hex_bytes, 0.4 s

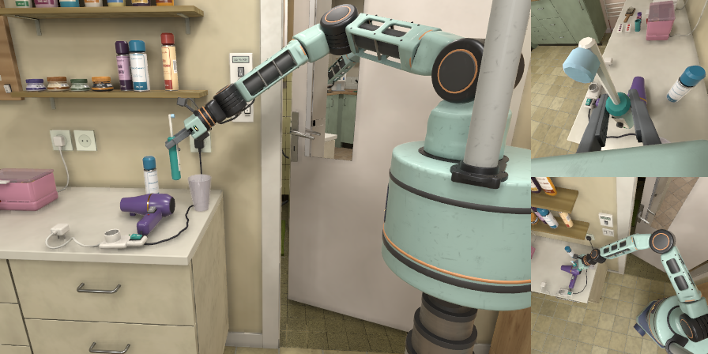R -290 230 976, -81 54 -21, -25 0 97, 25. Camera 456, 0 31 95, 100 0 0

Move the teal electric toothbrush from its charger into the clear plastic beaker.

6929E15EA800800800FFF
